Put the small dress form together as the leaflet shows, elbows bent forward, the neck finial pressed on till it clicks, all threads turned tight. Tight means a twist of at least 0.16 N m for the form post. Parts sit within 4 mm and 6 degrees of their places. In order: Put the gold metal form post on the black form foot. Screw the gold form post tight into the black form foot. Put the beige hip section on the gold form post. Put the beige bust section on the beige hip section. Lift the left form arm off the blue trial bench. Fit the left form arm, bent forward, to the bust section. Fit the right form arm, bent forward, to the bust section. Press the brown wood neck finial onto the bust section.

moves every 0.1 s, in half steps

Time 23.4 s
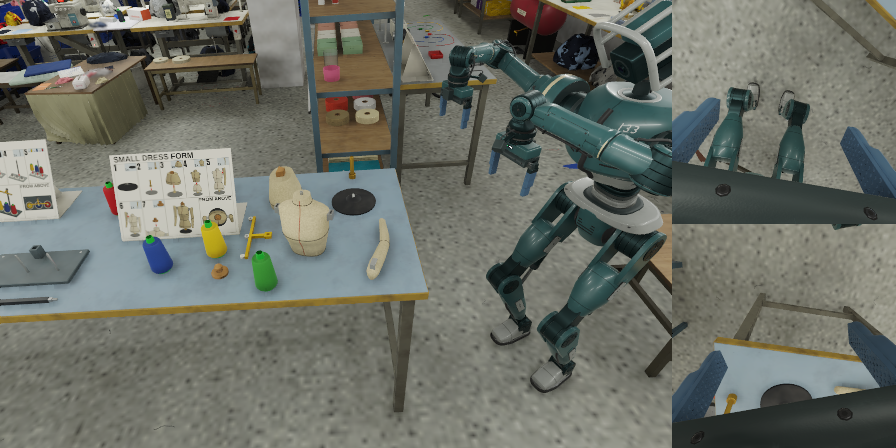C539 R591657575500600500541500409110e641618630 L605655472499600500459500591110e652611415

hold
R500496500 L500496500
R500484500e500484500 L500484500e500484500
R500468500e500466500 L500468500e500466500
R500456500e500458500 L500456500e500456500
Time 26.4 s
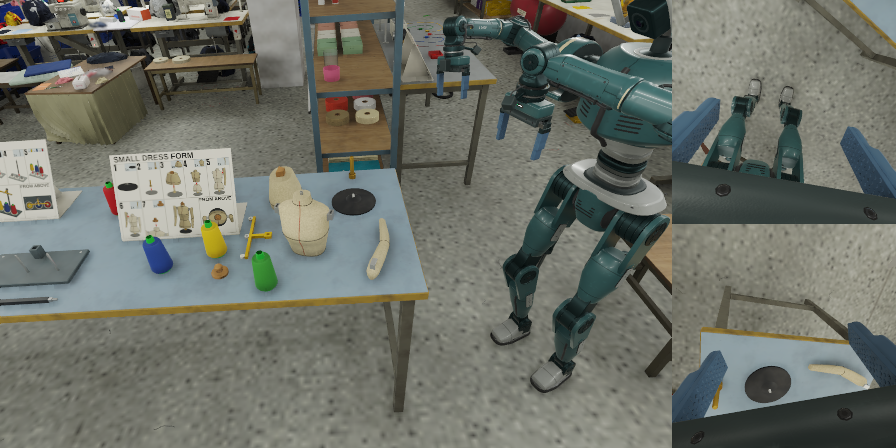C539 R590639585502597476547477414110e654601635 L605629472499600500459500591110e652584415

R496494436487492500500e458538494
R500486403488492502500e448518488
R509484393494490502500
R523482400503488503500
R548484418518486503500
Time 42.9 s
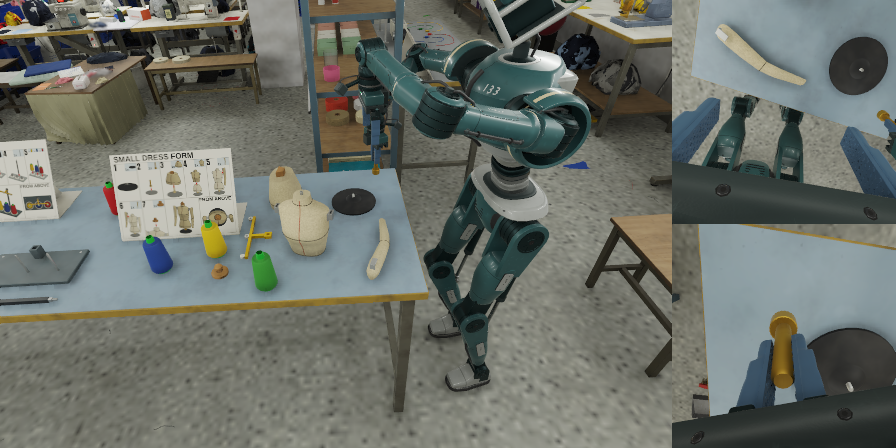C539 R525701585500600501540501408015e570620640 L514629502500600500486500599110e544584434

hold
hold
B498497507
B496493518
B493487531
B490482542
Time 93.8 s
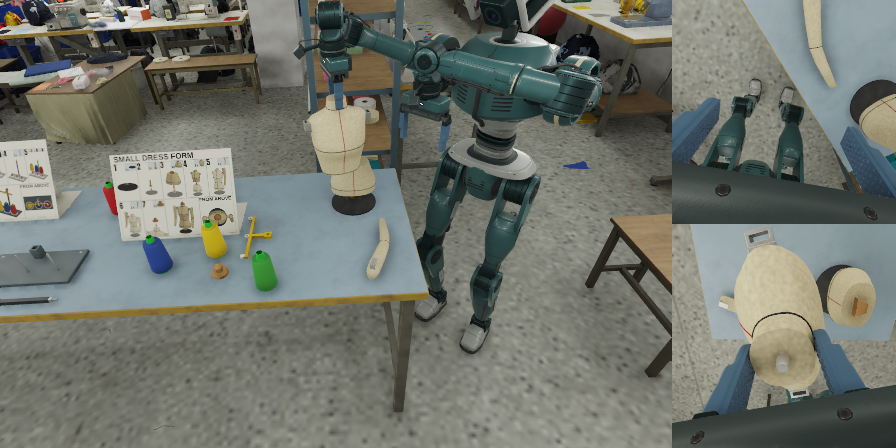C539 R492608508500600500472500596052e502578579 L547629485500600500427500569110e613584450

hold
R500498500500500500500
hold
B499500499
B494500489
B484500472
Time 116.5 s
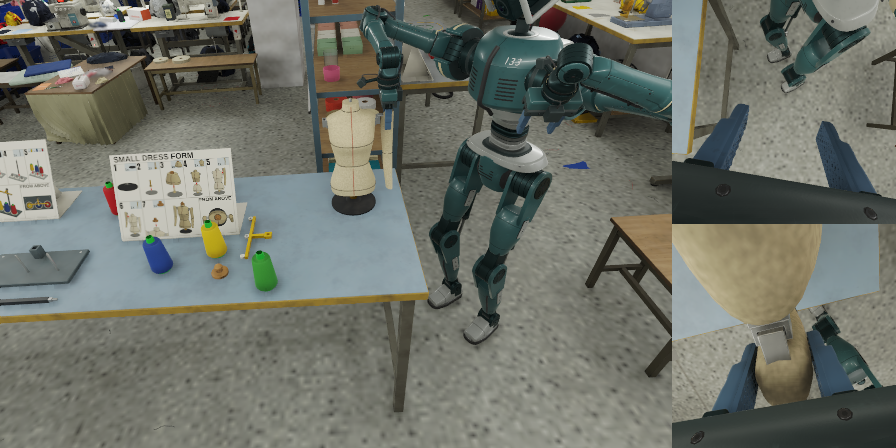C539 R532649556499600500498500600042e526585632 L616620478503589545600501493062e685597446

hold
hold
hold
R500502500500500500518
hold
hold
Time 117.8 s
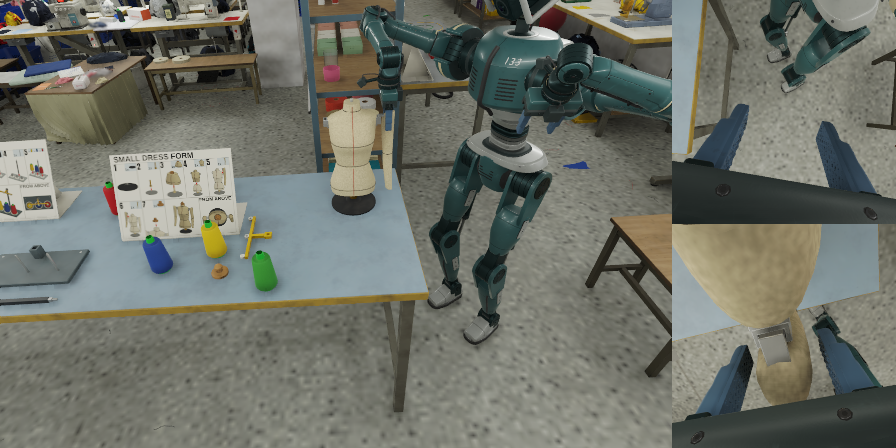C539 R532649556499600500498500600060e526584632 L616620478503589545600501493062e685597446

R500436500
R497418505500502500500e516464507
R476424531500506506500
R452442558500512513500
R439466577501514517500
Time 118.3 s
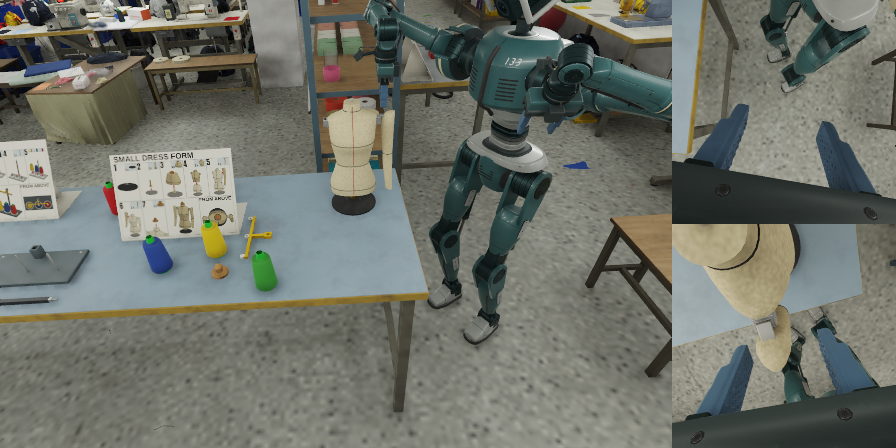C539 R527630563494600499503501600060e530579639 L616620478503589545600501493062e685597446

R432484584501514517503
R430496585503514516500
R430500585504516517500
R429504586503516519500e528526558
R429506586504516520500
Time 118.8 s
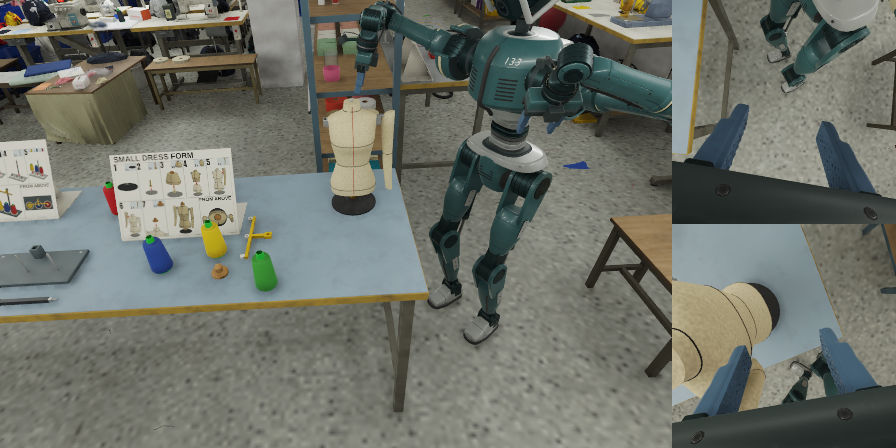C539 R509627584480598503516500599063e537586658 L616620478503589545600501493062e685597446

R429508586504516520500
R429512586505518519500
R427514587507518520500
R429514586508518522503
R429514586510520521500
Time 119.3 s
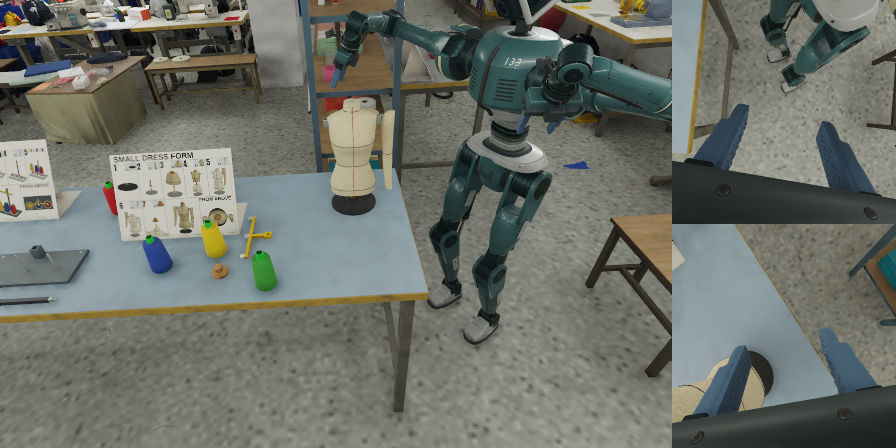C539 R488630611462591513534501594065e543597669 L616620478503589545600501493062e685597446

R427514587511522522500
R428516589511522522500
R428518589512520524500
R428518589513522525500
R430518588515524524500
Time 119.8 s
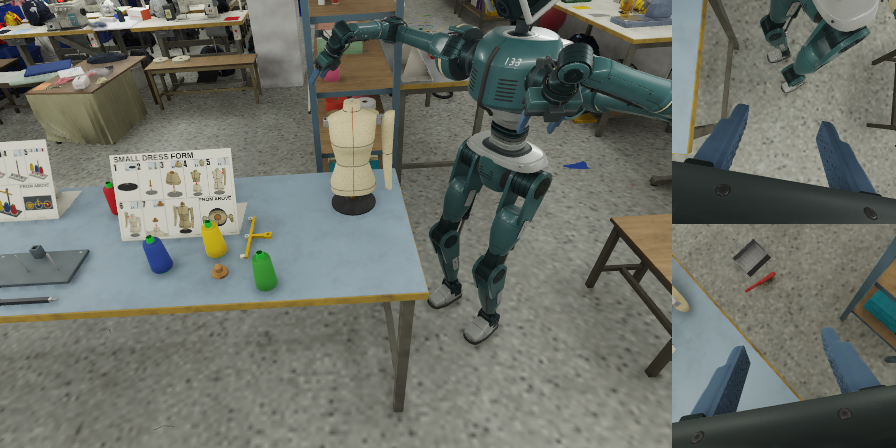C539 R468635636448580532552500585066e547603674 L616620478503589545600501493062e685597446

R430520588516524523500e499496496
R430520588518524524500e492496494
R433516585519524526500e487496488
R439520580521524522500e478500480
R455514559517520517500
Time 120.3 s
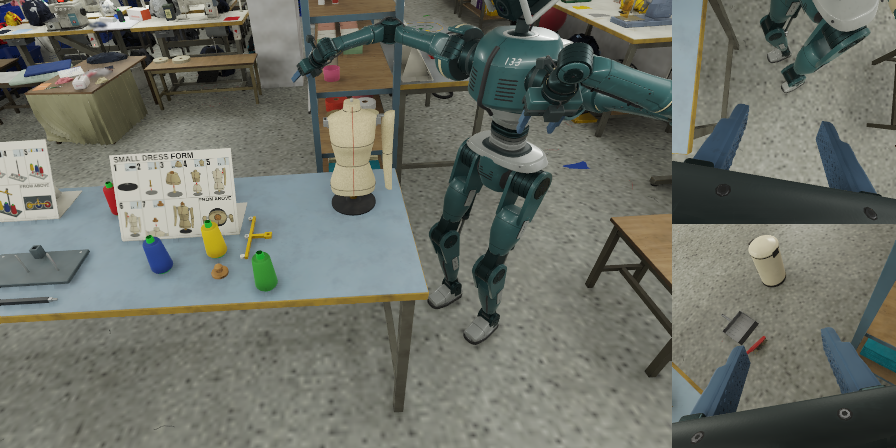C539 R452639658444562554569500572066e544603671 L616620478503589545600501493062e685597446

R471510534510512512500
R486502514505506506500
R495500504
hold
hold
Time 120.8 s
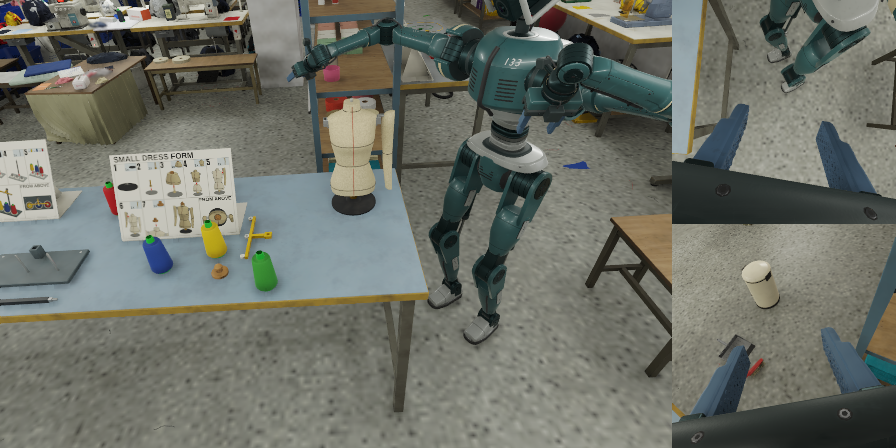C539 R446641665444555563575500566066e542603669 L616620478503589545600501493062e685597446

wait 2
B500499501
B498497505
B496493510
B493489516
B491485521
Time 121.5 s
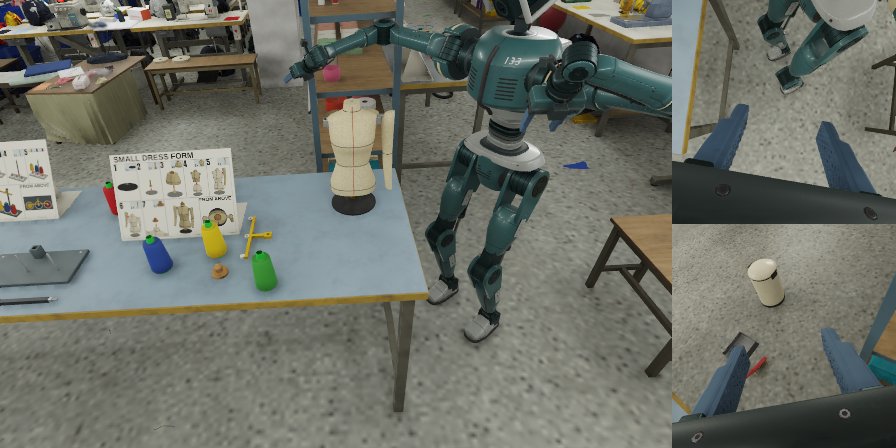C539 R443641662442555561572500569066e539603669 L619620481501589545600501496062e688597451

B489482525
B487479530
B486476534
B484473538
B483470542
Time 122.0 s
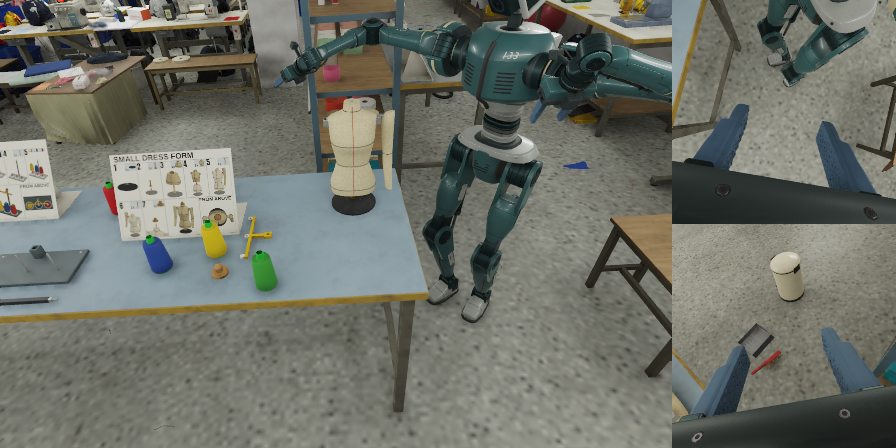C539 R434641653436555554564500577066e527603671 L629620493496589545600501508062e702597472

B482468545
B481466548
B479465550
B479463552
B479462554
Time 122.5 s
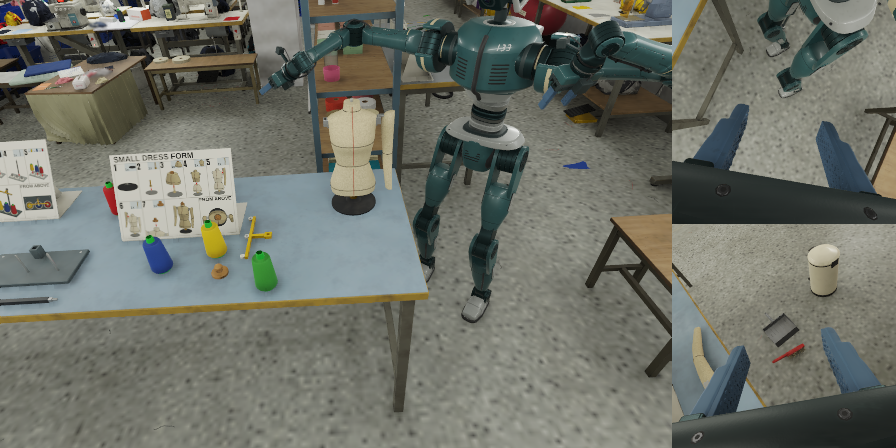C539 R421641635427555541548500588066e509603670 L643620515487589543596501526062e718597508

B478461555
B478461555
B478461554
B478462553
B479463552
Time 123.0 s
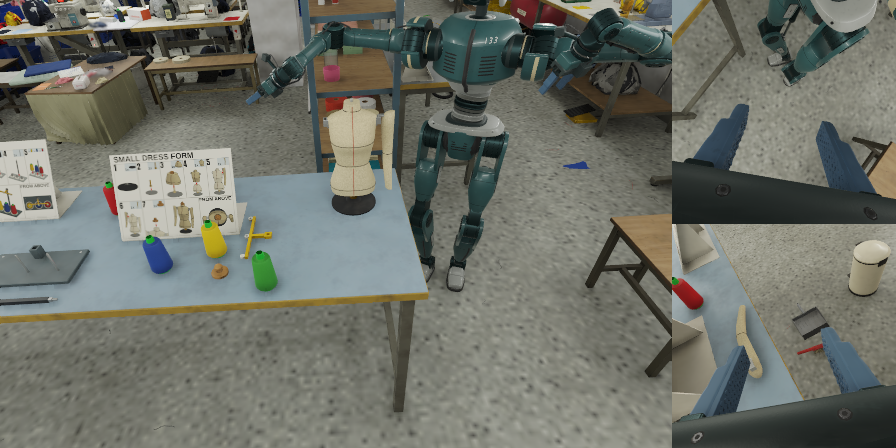C539 R409641610419555523527500596066e489603666 L653620545478589539588501548062e728597551

B480464551
B480466549
B481468546
B483470542
B484472539
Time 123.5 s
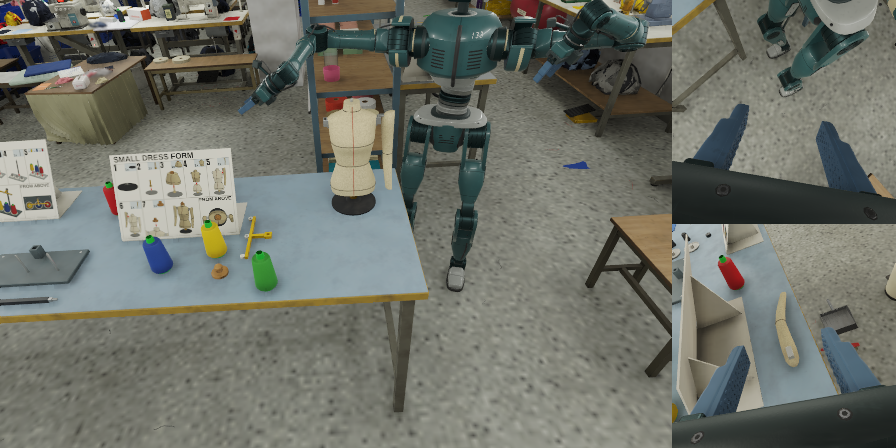C539 R405641589417555508509500600066e473603658 L656620569471589534578501563062e728597589

B485475535
B487478531
B489482527
B491485522
B493488517
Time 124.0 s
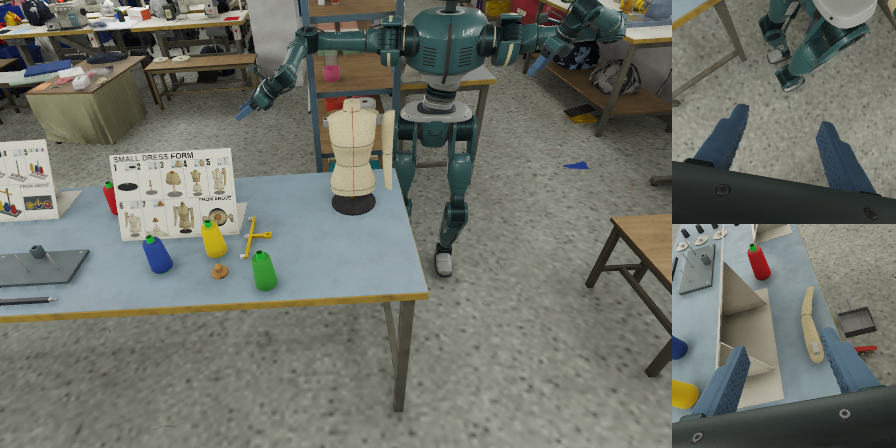C539 R404641577416555499499500600066e464603652 L656620583468589531571501571062e725597613

B495492511
B497496506
hold
hold
hold
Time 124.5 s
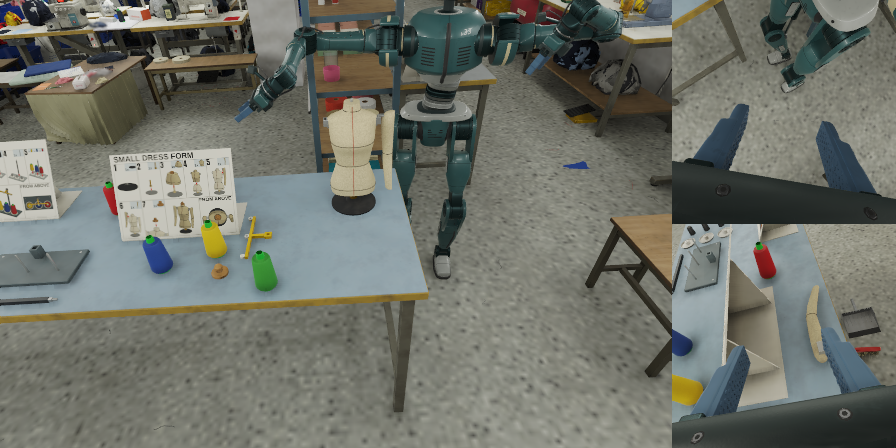C539 R404641575416555497497500600066e462603651 L656620585467589531570501572062e725597618

hold
hold
R495510507
R486524514
R472542526
R460552536
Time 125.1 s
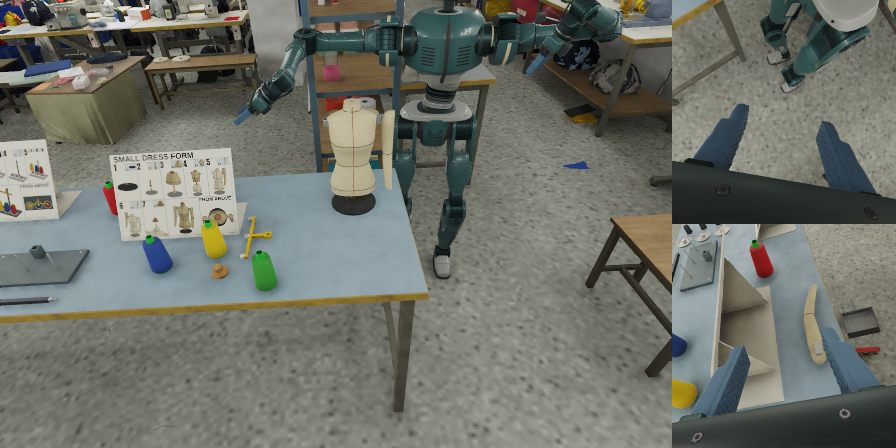C539 R402645577416555497497500600066e462605653 L656620585467589531570501572062e724597618

R448554541
R438550541
R432538537
R431528527
R448520513
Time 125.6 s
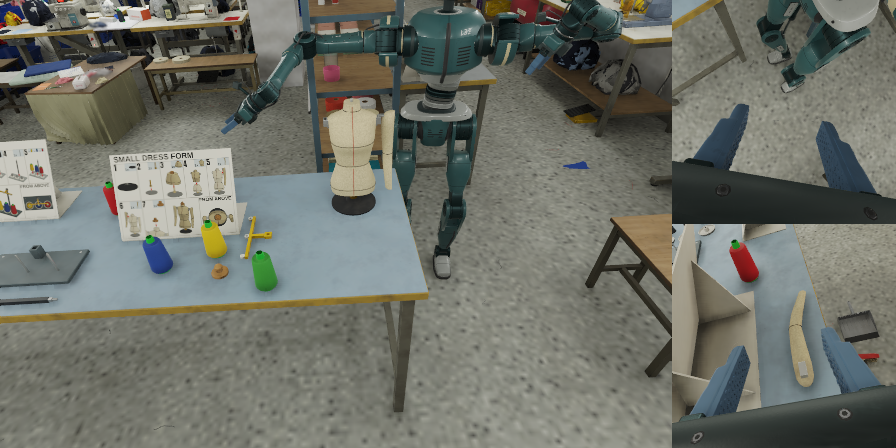C539 R385658588416555498497500600066e461608655 L656620585467589531570501572062e724597618

R467514501
R486508499498500501500
hold
R500500500
hold
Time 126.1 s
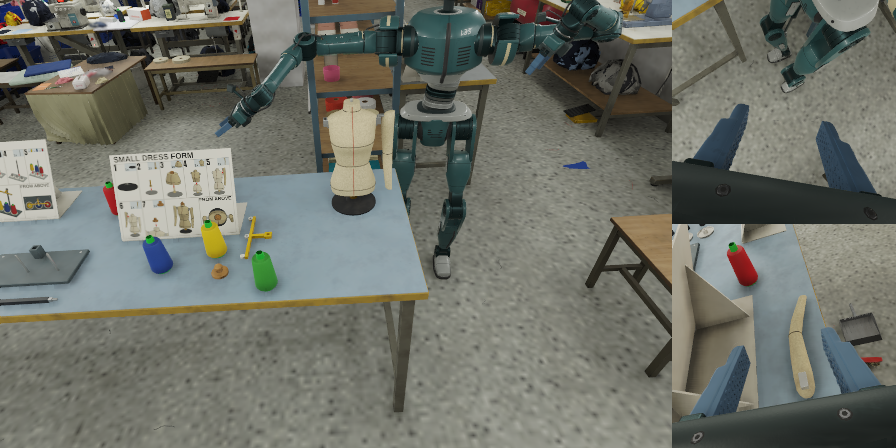C539 R379661589416554497497500600066e462608653 L656620585467589531570501572062e724597618

R500500500
R498500510 B500500503
R492500525500504500500 B500500507
R487500537500506500500 B500500511
R486500546500506500500 B500500515
R484500553500506500500 B500500518
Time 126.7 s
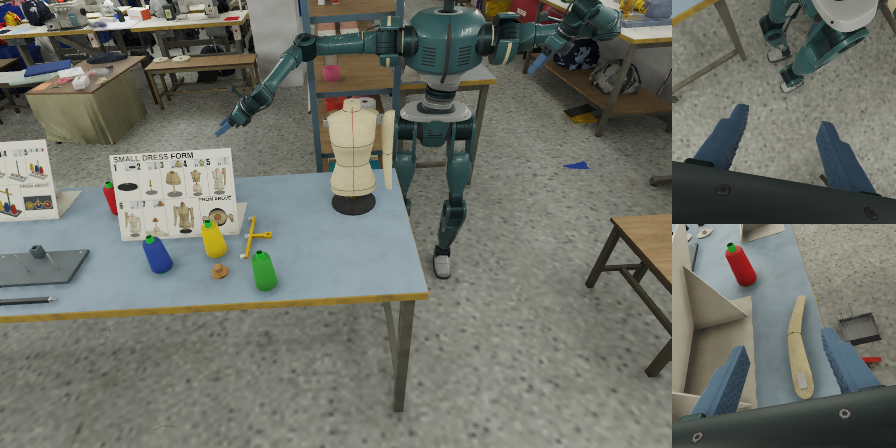C539 R379661589416554497497500600066e462609653 L658620587466589530567501574062e726597622

R481500555500508500500 B500500519
R481500555500508500500 B500500518
R485500547500506500500 B500500516
R488502539500504500500 B500500513
R492502525500504500500 B500500509
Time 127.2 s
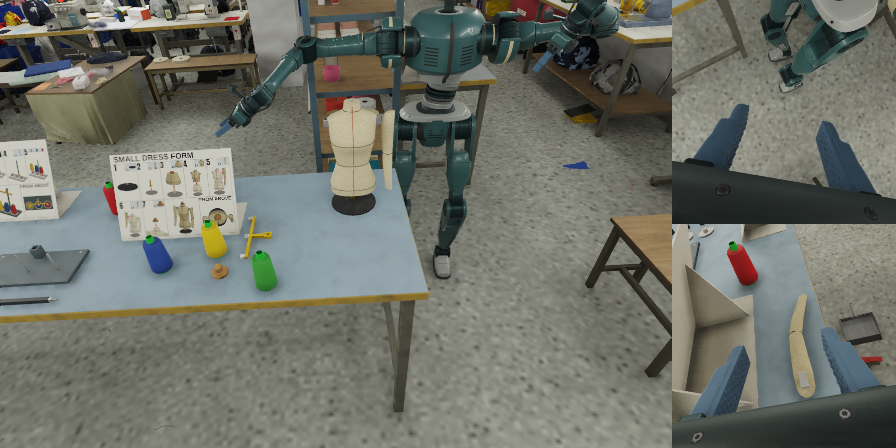C539 R379661589416554497497500600066e462611653 L663620591464589527562501578062e728597630

R496500511
hold
hold
R500500500
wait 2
R500502500 L500502500
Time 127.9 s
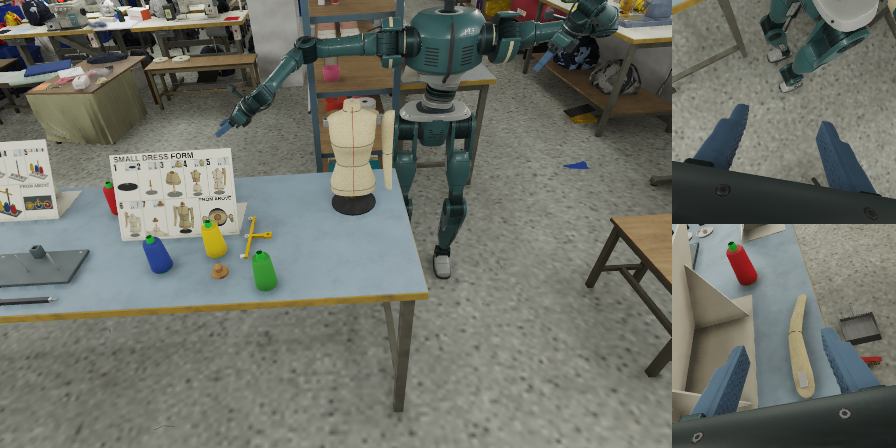C539 R379661589416554497497500600066e462612653 L664620592464589527562501579062e729597631

R500508500e500508500 L500508500e500508500
R500518500e500520500 L500518500e500518500
R500528500e500530500 L500528500e500530500
R500538500e500536500 L500536500e500538500
R500546500e500540497 L500546500e501542502
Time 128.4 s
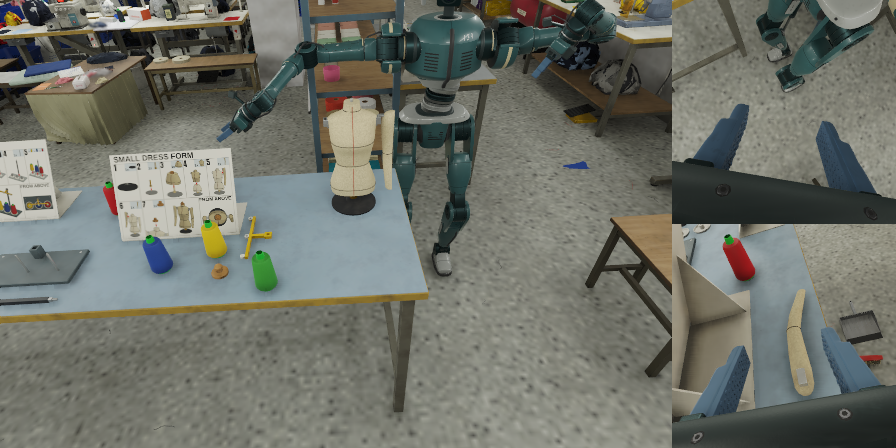C539 R379667589416554497497500600066e462618653 L664626592464589527562501579062e729603631

R500550500e499540496 L500552500e501544502
R500546500e500538497 L500546500e501542502
R500540500e500538500 L500540500e500538500
R500534500e500538500 L500536500e500538500
R500538500e500538500 L500536500e500538500
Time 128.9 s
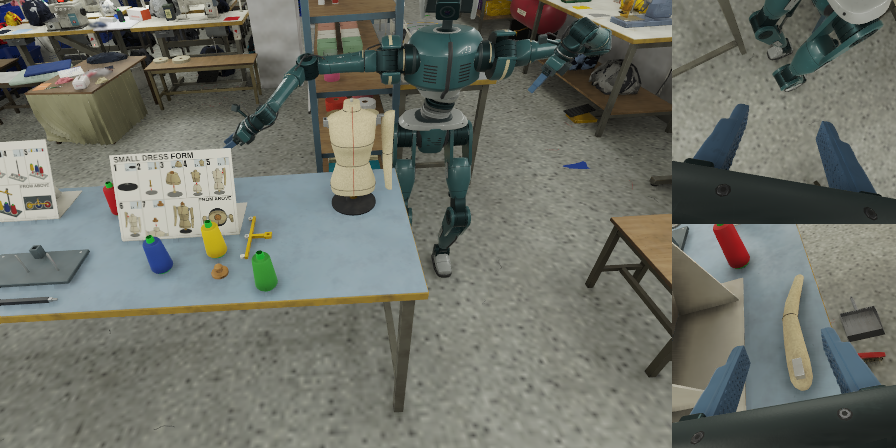C539 R379678589416554497497500600066e462628653 L664638592464589527562501579062e729615631

R500538500e500538500 L500536500e500538500
R500536500e500540500 L500536500e500538500
R500538500e500540500 L500538500e500538500
R500542500e500540500 L500542500e500540500
R500542500e500540500 L500542500e500540500
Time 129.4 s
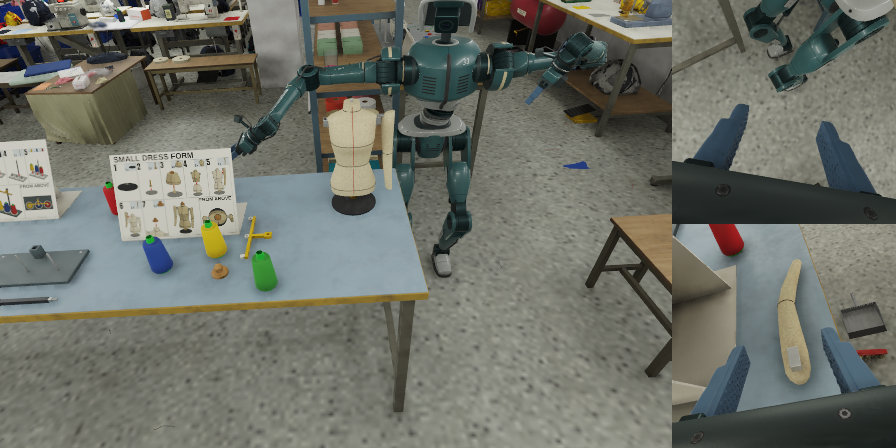C539 R379689589416554497497500600066e462639653 L664648592464589527562501579062e729625631

R500538500e500540500 L500538500e500540500
R500536500e501540502 L500536500e500538500
R500540500e500540500 L500540500e500540500
R500540500e500540500 L500540500e500540500
R500540500e500540500 L500540500e500540500
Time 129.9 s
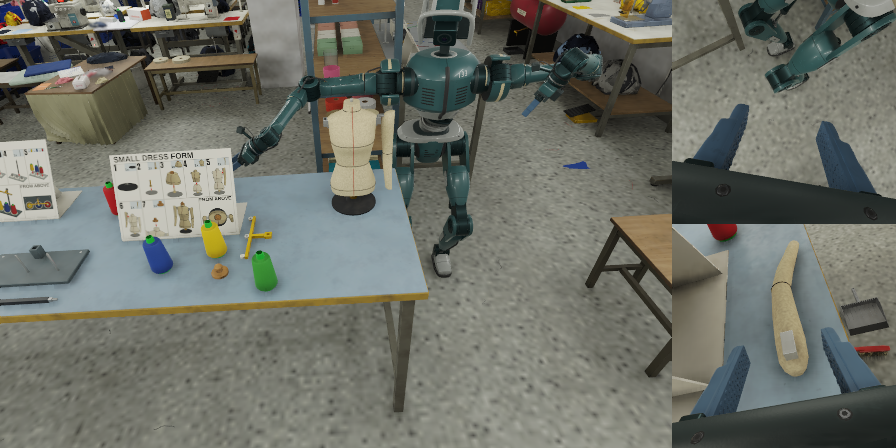C539 R379700589416554497497500600066e462651653 L664660592464589527562501579062e729637631

R500540500e500540500 L500540500e500540500
R500538500e500540500 L500538500e500540500
R500534500e500540503 L500534500e499538498
R501528502e500540506 L500528500e497534497
R500518500e500528503 L500518500e499522498
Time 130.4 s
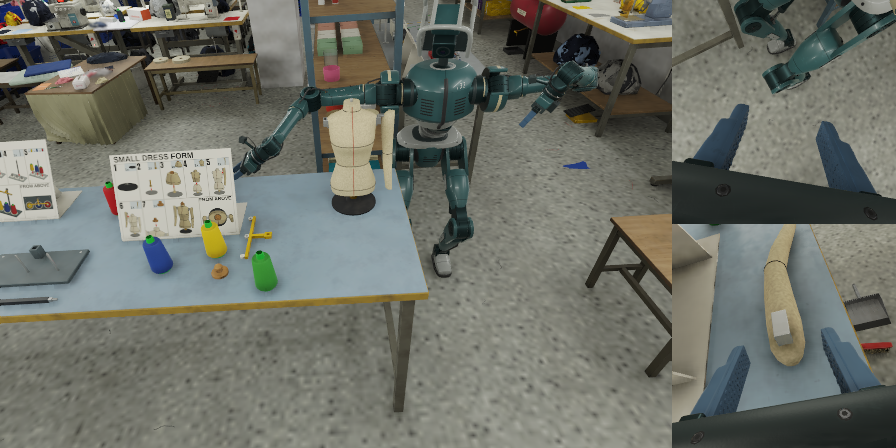C539 R379711589416554497497500600066e462662653 L664670592464589527562501579062e729647631

Le499508498
hold
R500502500 L500502500
hold
hold
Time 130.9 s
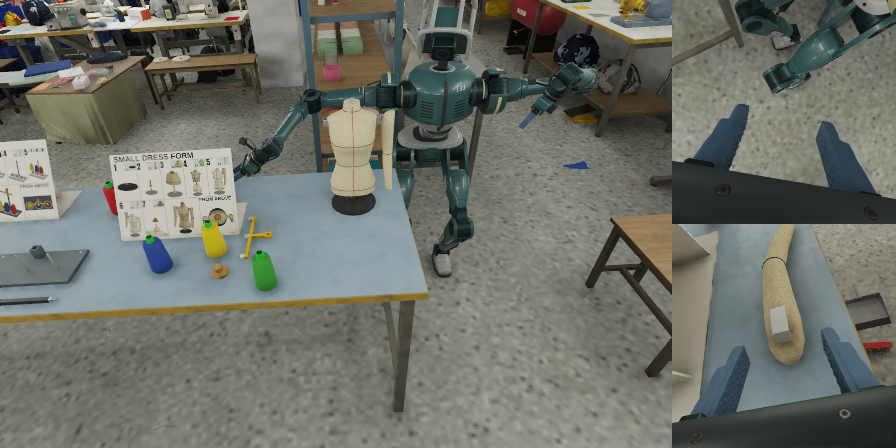C539 R379712589416554497497500600066e462663653 L664671592464589527562501579062e729648631

R480514498501500502494
R459526498503498500500
R449530498503498500500
R450530500
R457528499
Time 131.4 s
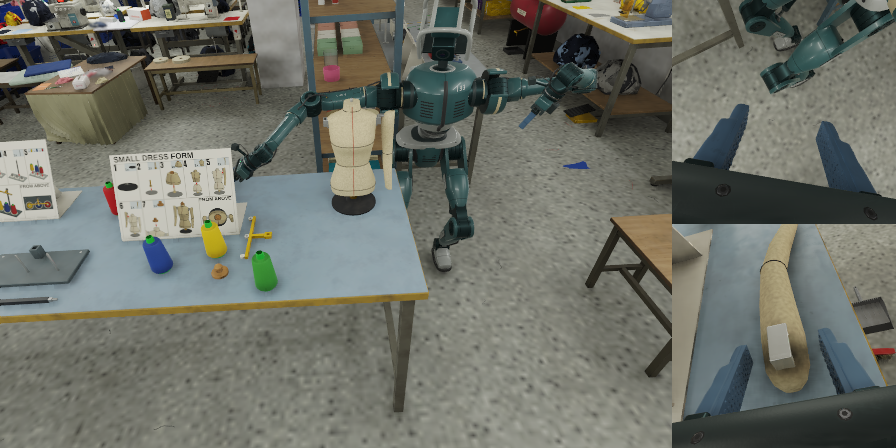C539 R369718589416554498496499600060e463662642 L664671592464589527562501579062e729648631

R467520499
R482510500
R494504500
hold
hold
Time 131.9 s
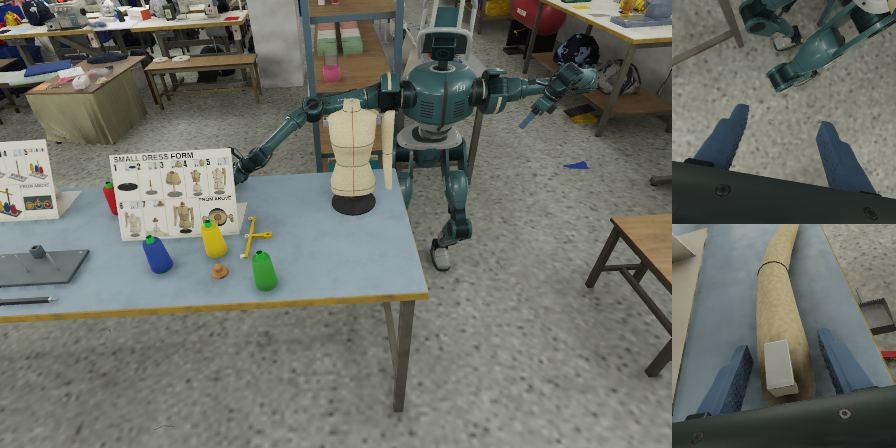C539 R364721588416554497496499600060e464664635 L664671592464589527562501579062e729648631

R500500500500500500497
R500500500500500500496
hold
R498500501500500500497
hold
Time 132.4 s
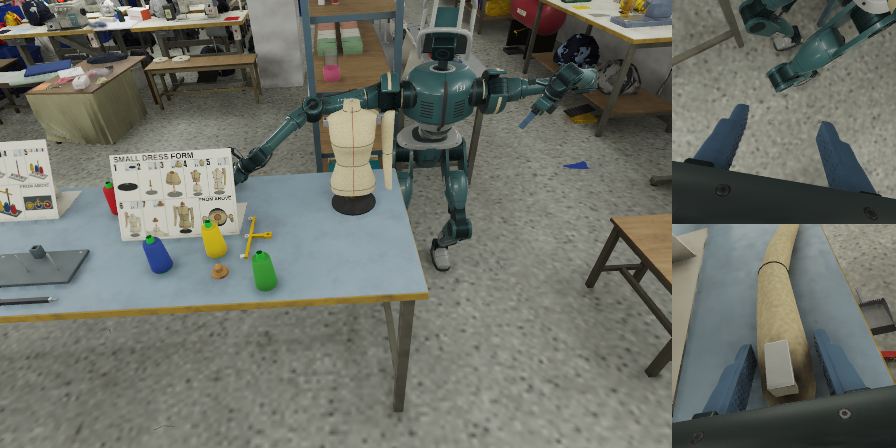C539 R364721588416554497496499600053e464664635 L664671592464589527562501579062e729648631

R500500500500500500497
hold
R500500500500500500497
hold
R500500500500500500497
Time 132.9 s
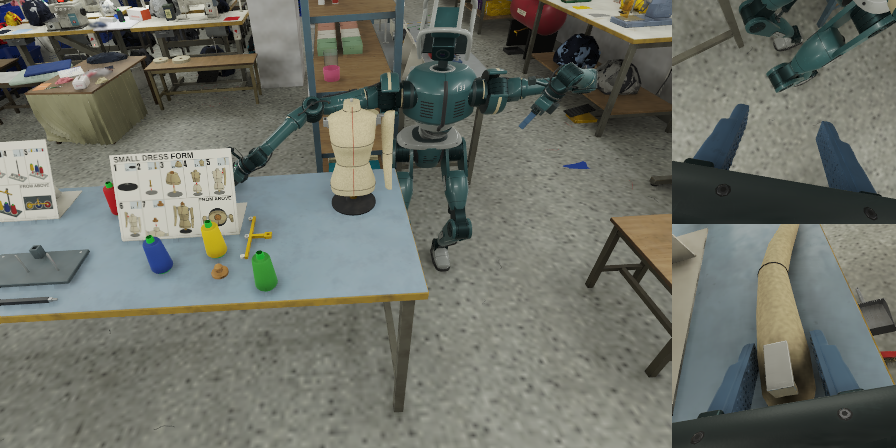C539 R364721588416554497496499600047e464664635 L664671592464589527562501579062e729648631

hold
R500500500500500500497
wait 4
R500498500 L500496500
R500488500e500492506 L500486500e500486500
R500472500e500476506 L500472500e500472500
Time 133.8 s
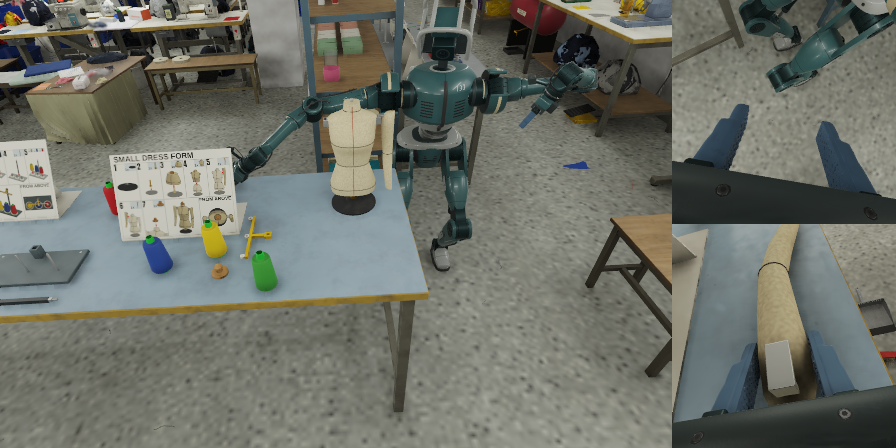C539 R364721588416554497496499600042e464664636 L664671592464589527562501579062e728647631

R501460502e500464506 L500462500e499464498
R502454499e498462507 L500458500e499462498
R500460500e500466503 L500462500e499466498
R500468500e500468500 L500468500e500468500
R500470500e502468499 L500470500e500468500
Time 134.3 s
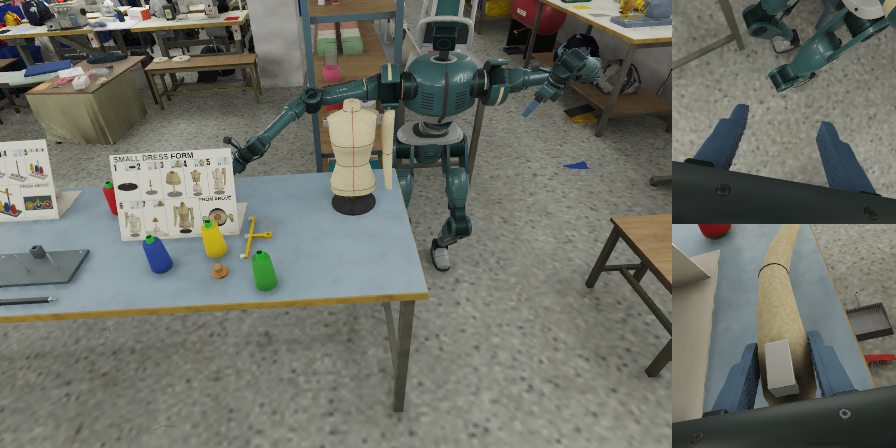C539 R364709588416554497496499600042e464654637 L664659592464589527562501579062e728637631

R500466500e500466500 L500466500e500466500
R500464500e500466500 L500466500e500466500
R500464500e500466500 L500464500e500466500
R500466500e500466500 L500466500e500466500
R500466500e500466500 L500468500e500466500
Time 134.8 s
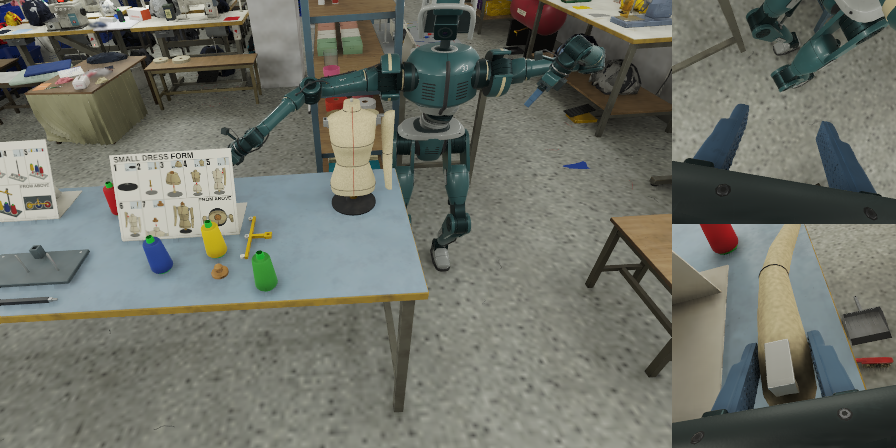C539 R364700588416554497496499600042e464645637 L664649592464589527562501579062e728628631

R500466500e500466500 L500466500e500466500
R498466501e500466500 L500466500e500466500
R500468500e500468500 L500468500e500468500
R500472500e500470497 L500474500e501470502
R500482500e502474493 L500484500e503476503
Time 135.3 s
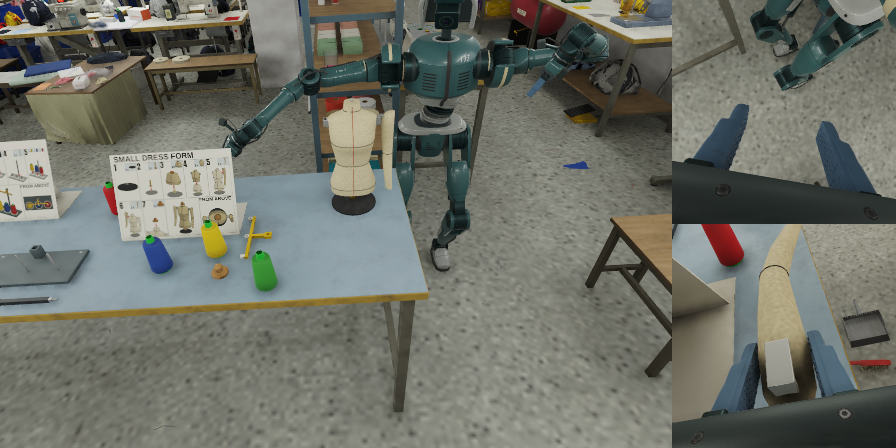C539 R364691588416554497496499600042e464635636 L664641592464589527562501579062e728619631

hold
hold
hold
hold
hold
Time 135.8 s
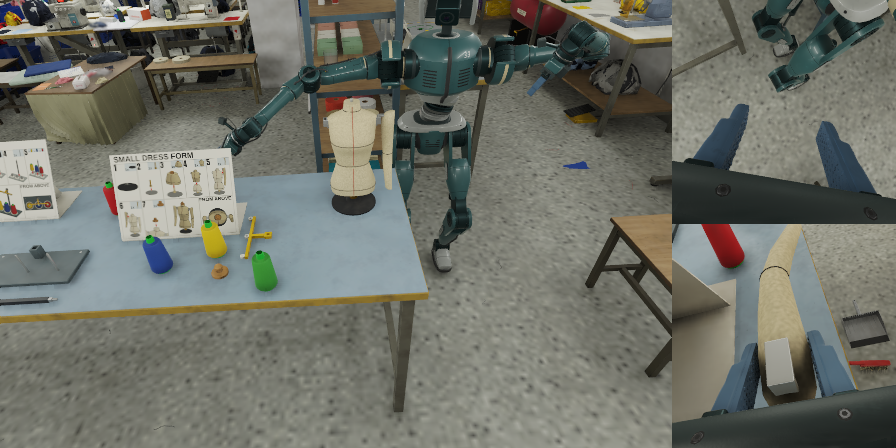C539 R364690588416554497496499600042e464634636 L664640592464589527562501579062e729617631

R515500496498498501496
R531500490498494501509
R535498489500490500500
R534498487500490500500
R534498487500490500500
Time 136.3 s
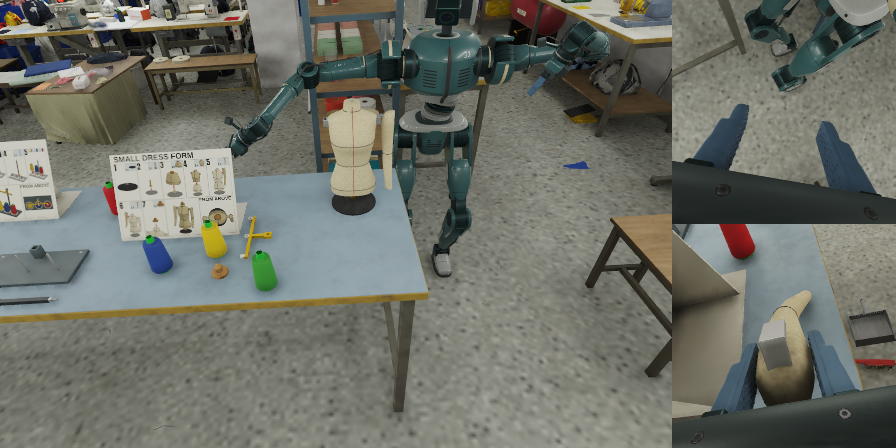C539 R371690586416554492490499599043e463632644 L664640592464589527562501579062e729617631

R534498487500492500500
R534498487500492500500
R532498489500492500500
R519500495500494500500
R506500498
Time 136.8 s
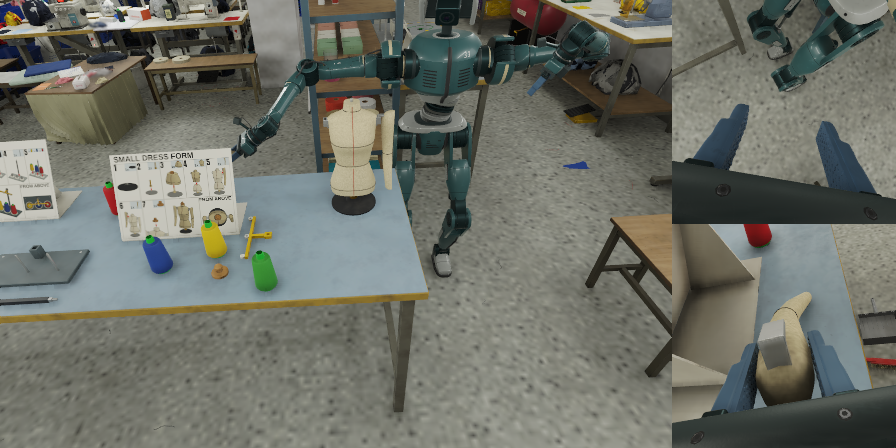C539 R379690583417554486483499599043e462632651 L664640592464589527562501579062e729617631

hold
hold
R500500500500500500490
hold
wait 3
R500486500
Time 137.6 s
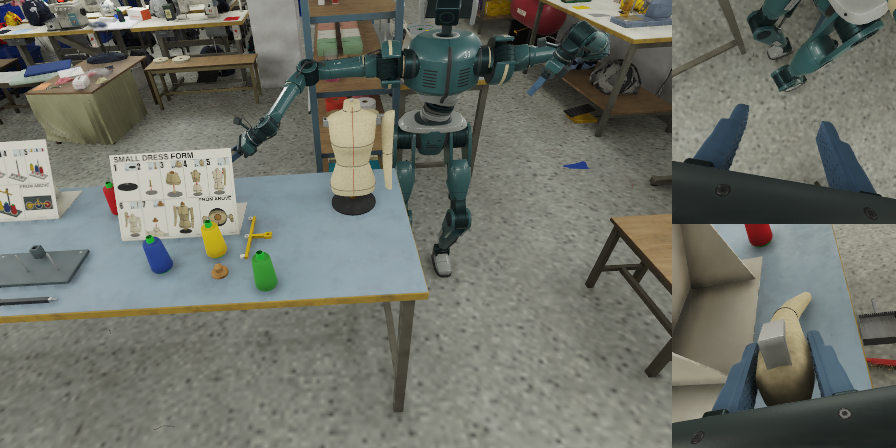C539 R380690583417554486482499598042e462632651 L664640592464589527562501579062e729617631

R500470500499498498500
R502454499500484494500
R503448497502470490500
R501448502504460489500
R501450504505452488500
